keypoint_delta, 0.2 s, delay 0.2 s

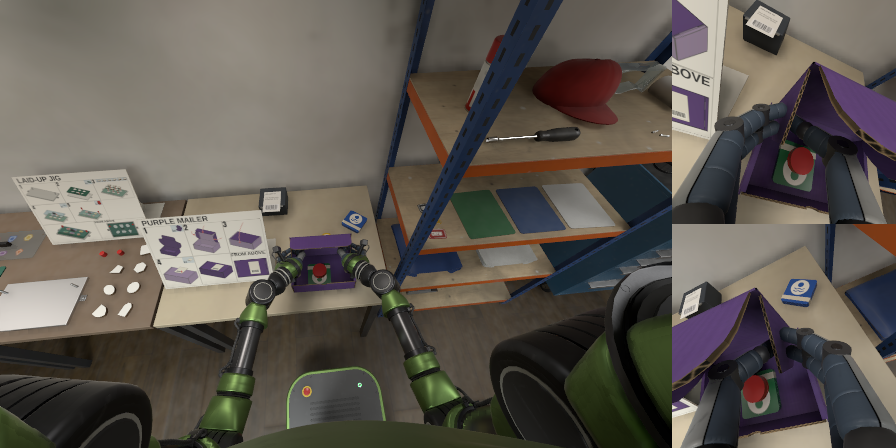R 53 822 450, -8 61 79, 97 25 -9, 0, tips 0 -10 144, 12 4 145, -12 8 145. L -155 822 431, -6 61 79, 93 -24 26, 0, tips 0 8 144, 12 -5 145, -12 -11 145. Base. Head -6 56. Camera 991, 0 83 56, 100 0 0

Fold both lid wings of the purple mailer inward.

R502557459497441531497443534t500507496i500492496m500492497 L505557460496440531496442534t500492496i500508496m500509497 B500500500
